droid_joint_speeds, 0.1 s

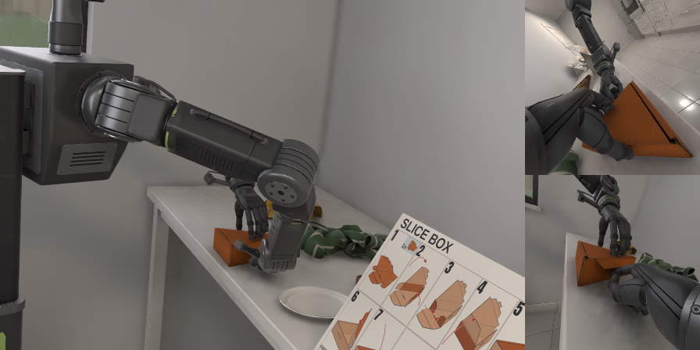R joints 74 52 -126 94 66 20 34, 476 -144 859, 1 56 -83, 81 48 34, 0, tips 28 66 80, 24 92 102, 5 34 53, -8 32 49, -19 32 46. L joints 82 10 -118 56 -22 50 85, 531 -47 918, -5 -18 -98, 26 95 -19, 68, tips 13 1 105, 18 -80 106, 4 -80 105, -10 -80 102, -23 -81 89. Torso joints 802. Base. Camera -607 -1319 1469, 66 72 -23, 75 -66 10

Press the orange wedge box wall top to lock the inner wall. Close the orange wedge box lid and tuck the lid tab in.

[-0.04, 0.01, 0.00, -0.05, -0.11, 0.20, 0.12, 1.00, 0.000, 0.000, 0.000, 0.000, 0.000, 0.000, 0.000, 0.000, 0.000, 0.000, 0.000, 0.000, 0.000, 0.000, 0.000, 0.00, 0.00, 0.00, 0.00, 0.00, 0.00, 0.00, 0.19, 0.000, 0.000, 0.000, 0.000, 0.000, 0.000, 0.000, 0.000, 0.000, 0.000, 0.000, 0.000, 0.000, 0.000, 0.000, 0.000, 0.000, 0.000, 0.00]
